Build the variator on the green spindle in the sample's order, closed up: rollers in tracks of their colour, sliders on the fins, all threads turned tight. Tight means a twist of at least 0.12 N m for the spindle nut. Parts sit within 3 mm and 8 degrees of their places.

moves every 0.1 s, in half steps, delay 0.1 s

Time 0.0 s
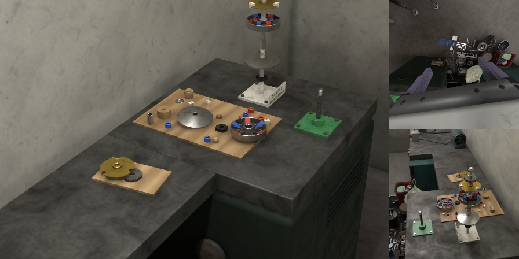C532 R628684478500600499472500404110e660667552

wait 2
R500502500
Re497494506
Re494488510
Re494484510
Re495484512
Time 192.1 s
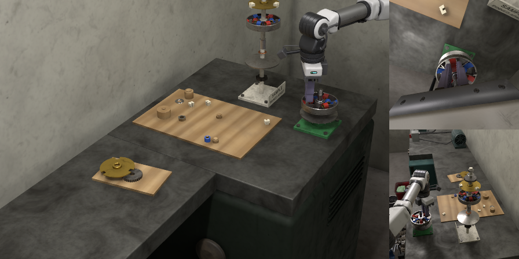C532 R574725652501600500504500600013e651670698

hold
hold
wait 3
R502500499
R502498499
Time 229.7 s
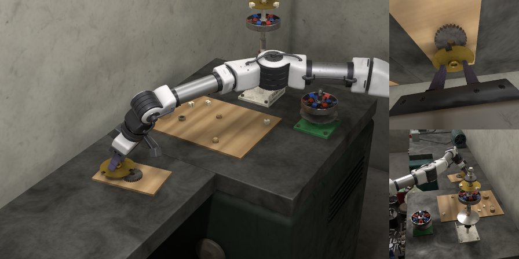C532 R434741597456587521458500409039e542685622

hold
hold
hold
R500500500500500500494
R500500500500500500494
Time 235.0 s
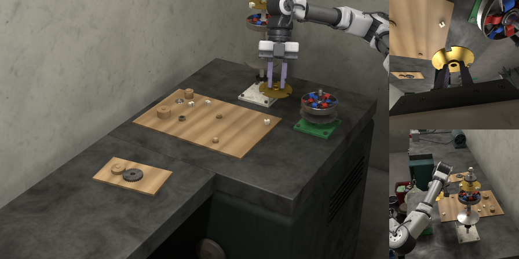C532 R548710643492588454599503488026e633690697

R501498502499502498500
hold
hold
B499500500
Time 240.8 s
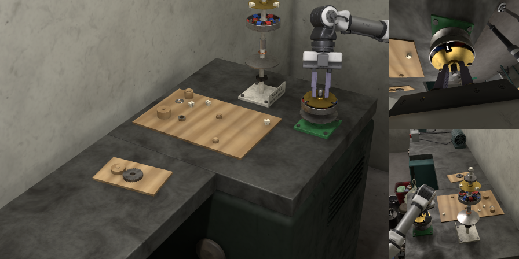C532 R581722649493588453599499484025e669700694

hold
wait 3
R499498498498502501500
hold
R499502498
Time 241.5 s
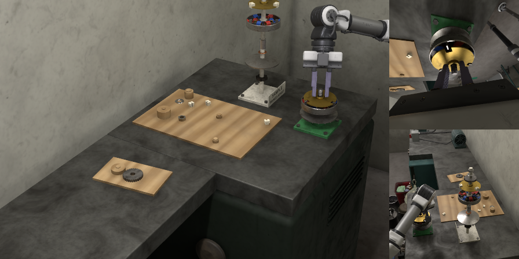C532 R581722649492588452599500484025e669700694

R499504498
R499506498
R499506498
R499506498
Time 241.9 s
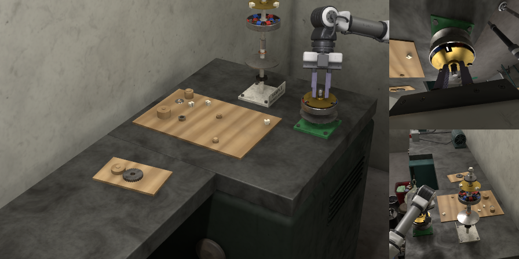C532 R581723649492587452599500484025e670701694

hold
R500500500
hold
hold
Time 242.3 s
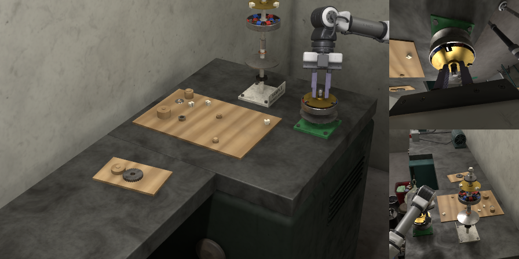C532 R581723649492587452599500484025e670701694

hold
hold
hold
R499500498500500500510
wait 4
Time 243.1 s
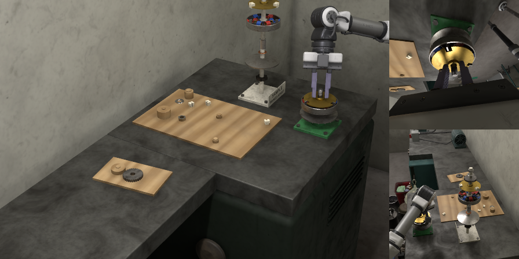C532 R581723649492587452599500484030e670701694

hold
hold
R500484500
R498462501
R482448501507498500500
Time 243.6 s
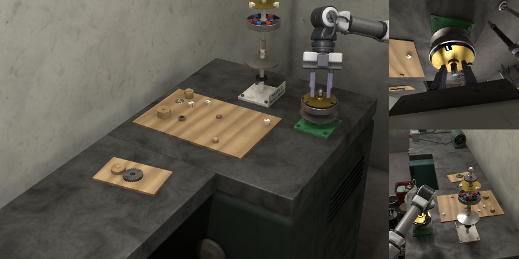C532 R581723649492587452599500484035e670700694

R460446503515492503494
R437474503524486502500
R419510504532482502500
R416542503533482501500
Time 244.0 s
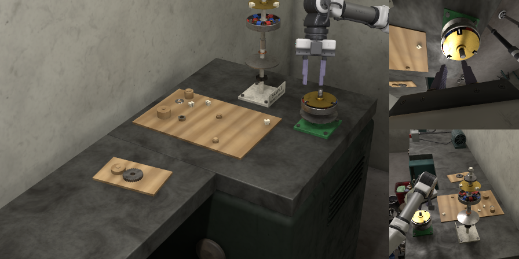C532 R573712650494592461599502489035e659689696

R423558504531484501500e413488498
R429568505528484500500
R433572505526484501500
R442570504523486500500
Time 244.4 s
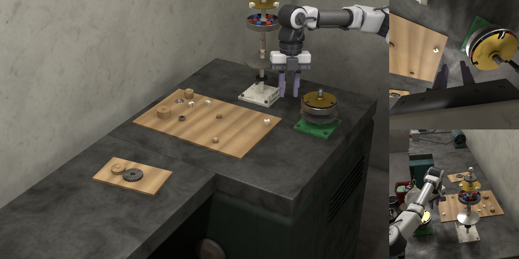C532 R556723651498598483600503503029e639684696

R449562504521490499500
R463546504516492500500
R476530503509494499500
R489514502504498500500
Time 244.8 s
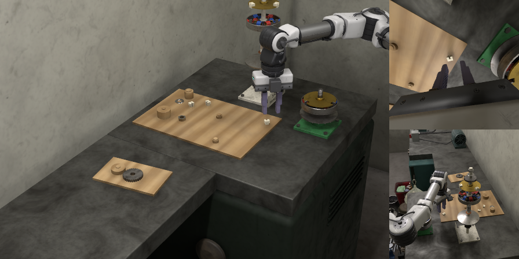C532 R545737651500600497599501513029e626684694

R497506499
hold
R500500500
hold
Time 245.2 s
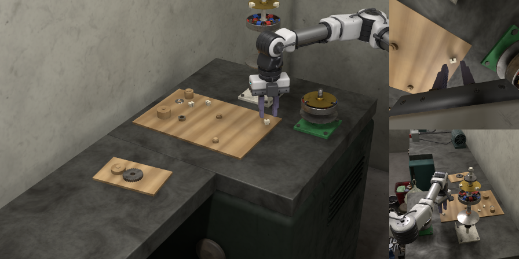C532 R544738651500600499599500513029e624684693

R498510504
R496522509
R496526509
R498524504
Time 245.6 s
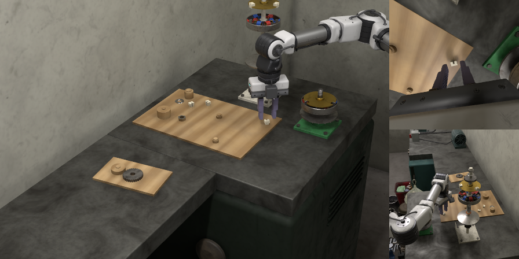C532 R543741653500600499599500513029e624686693

R500516500
hold
hold
R500500500500498500494
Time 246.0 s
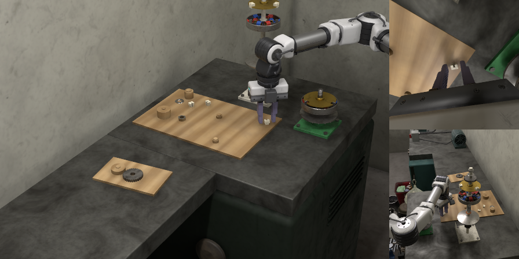C532 R543744653500600499599500513029e624687693

hold
hold
R500500500500500500494
hold
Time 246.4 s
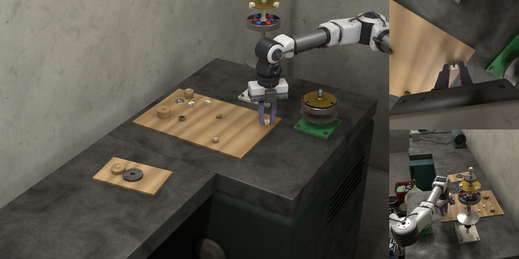C532 R543744653500600499599500514018e624687693

R500500500500500500494
hold
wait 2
R500500500502500499495
R500500500502500499504
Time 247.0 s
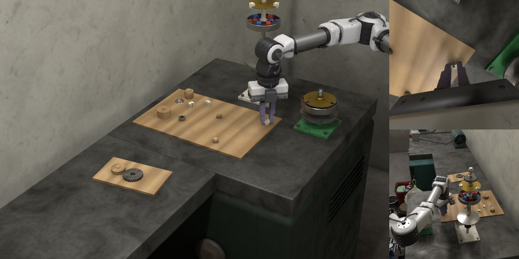C532 R543744653500600499599500514016e624687693

hold
hold
R508474502500502500500
R520448502500504500500
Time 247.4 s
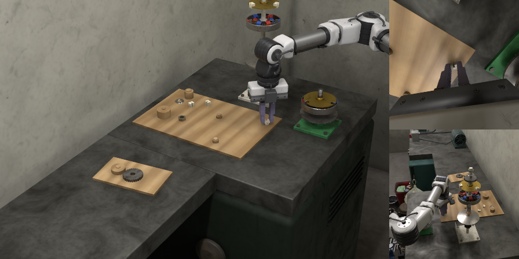C532 R543744653500600500599500514015e624687693

R541434506499510503500
R559430509500514500500e555476511
R570428512500516500500e563472509
R574432512499516498500
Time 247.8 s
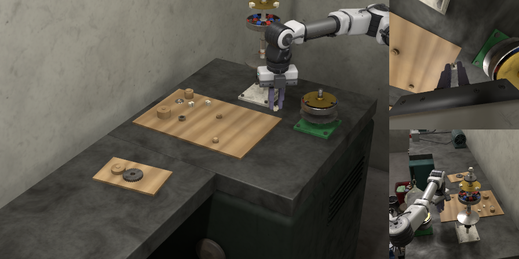C532 R551731654499600500600501507015e632681695

R583438514499518498500e584450501
R588448515499518498500e596442494
R590464514500520500500e601458489
R585482515500520500500e593486489
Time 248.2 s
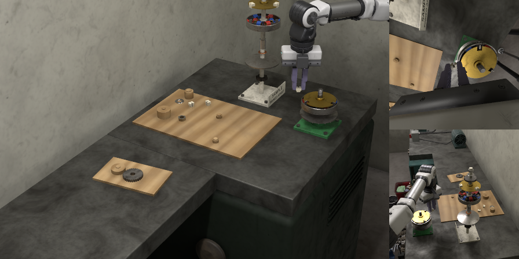C532 R569717657499600500600501494015e650671695

R562506510499514498500
R534524506499508498500
R514522504
hold
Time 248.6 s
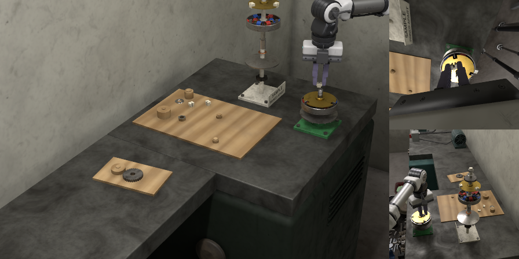C532 R582718659499600500599501484015e666671694

hold
hold
R498502501
R500506504
R501508506
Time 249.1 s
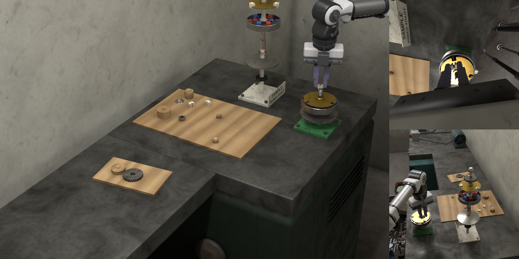C532 R583719660499600500599501483015e666671694

R502510508499502498500
R501510506
R501510502
R500510500
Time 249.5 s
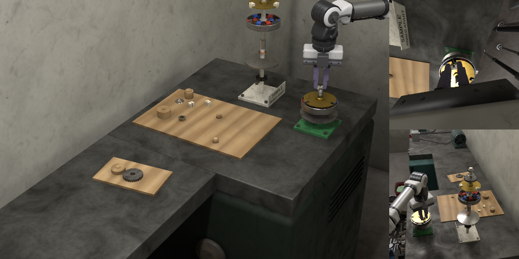C532 R583721661500600500598500482015e667672694

R500506504
R500504504
R501508502
R501510502
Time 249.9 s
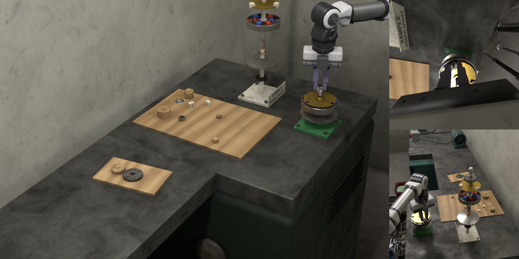C532 R583722662500600500598500482015e667673694

R501510502
R500510500
hold
hold
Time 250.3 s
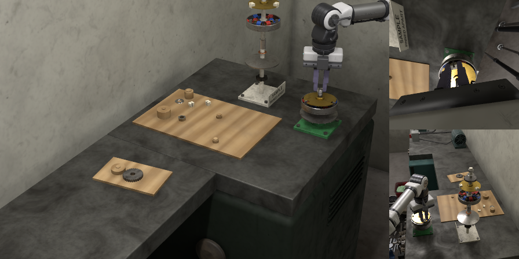C532 R583723662500600500598500482015e668674694

R501506502
R501502502
R501498502
R501496502
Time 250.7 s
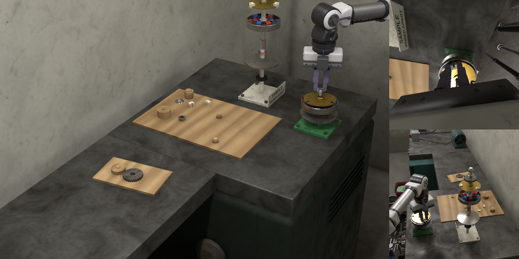C532 R583723662500600499598500482015e668674694

R501500502
R501506502
R500510500
R500510500
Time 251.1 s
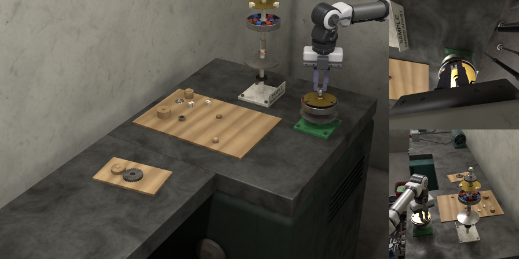C532 R583723662500600499598500483015e668673694

R500510500
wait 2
R500506500
R500502500
R503498501
